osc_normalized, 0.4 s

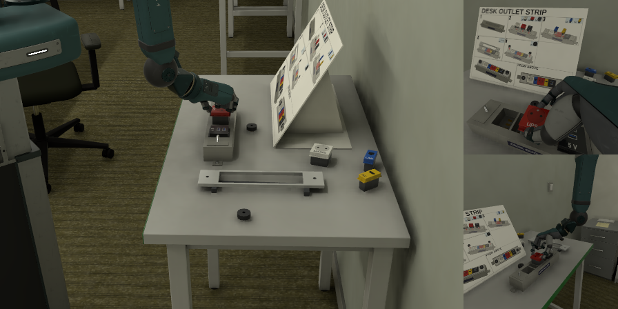R 56 569 926, -45 42 -79, 67 74 1, 26, tips 15 18 124, 15 73 125, 6 45 63. Base. Camera 1156 -211 1536, -71 52 -48, 60 80 -2

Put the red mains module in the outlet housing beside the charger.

[0.005, -0.004, -0.010, 0.000, 0.000, 0.000, 0.77, 0.001, 0.003, 0.001, 0.001, -0.004, 0.003, 0.000, -0.001, 0.011, 0.000, 0.000, 0.000]
